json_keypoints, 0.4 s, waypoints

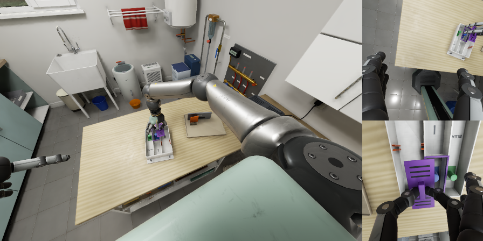R 632 -141 104, 1 0 -100, 23 97 0, 5, tips 0 -13 144, 23 81 144, 0 9 146, -23 81 144. L 417 275 424, 37 -12 -92, -1 -99 12, 126, tips 0 76 145, 23 -74 147, 0 -74 147, -23 -74 147. Base. Head -28 50. Camera 124 -35 783, 56 -31 -77, -47 -88 0
{"right": {"points": [630.3, -141.1, 223.6, 628.8, -153.3, 103.5, 634.6, -129.0, 103.6], "thumb": [0.0, -13.4, 143.7], "index": [23.0, 81.0, 144.3], "middle": [0.0, 9.3, 145.7], "ring": [-23.0, 81.0, 144.3]}, "left": {"points": [372.5, 289.2, 535.1, 416.5, 202.8, 433.4, 417.4, 347.8, 415.6], "thumb": [0.0, 75.7, 144.9], "index": [23.0, -74.1, 146.5], "middle": [0.0, -74.1, 146.5], "ring": [-23.0, -74.1, 146.5]}, "base": [0.0, 0.0, 0.000], "head": [-0.494, 0.872]}

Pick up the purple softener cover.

{"right": {"points": [639.7, -107.7, 211.0, 639.1, -117.0, 90.9, 644.4, -97.7, 91.1], "thumb": [0.0, 12.6, 128.9], "index": [23.0, 80.9, 144.4], "middle": [0.0, -29.5, 117.8], "ring": [-23.0, 80.9, 144.4]}, "left": {"points": [372.4, 289.5, 535.0, 416.3, 203.1, 433.4, 417.3, 348.1, 415.5]}, "base": [-0.1, 0.0, 0.000]}
